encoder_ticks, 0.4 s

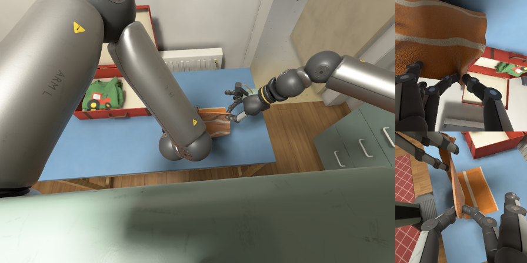R joints 54 65 -70 118 -53 -1 148, 458 -157 236, 13 58 -81, 97 -23 0, 1, tips 0 -10 146, 23 87 141, 0 8 148, -23 87 141. L joints 102 -17 -137 125 -84 -46 162, 454 38 235, 74 0 -68, -9 99 -10, 1, tips 0 10 145, 23 -78 145, 0 -9 147, -23 -78 145. Torso joints 820. Base. Head -5 64. Camera 117 -8 805, 44 -3 -90, -8 -100 0
2666,2782,1247,3395,1440,2037,3730,1,0,-10,146,23,87,141,0,8,148,-23,87,141,3213,1850,494,3468,1095,1522,3889,1,0,10,145,23,-78,145,0,-9,147,-23,-78,145,820,0,0,2048,1994,2775

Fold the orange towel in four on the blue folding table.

2619,2801,1228,3424,1480,1997,3709,0,0,8,137,23,87,141,0,-18,133,-23,87,141,3179,1805,465,3470,1094,1524,3945,0,0,-6,138,23,-78,145,0,17,134,-23,-78,145,820,0,0,2048,1994,2775
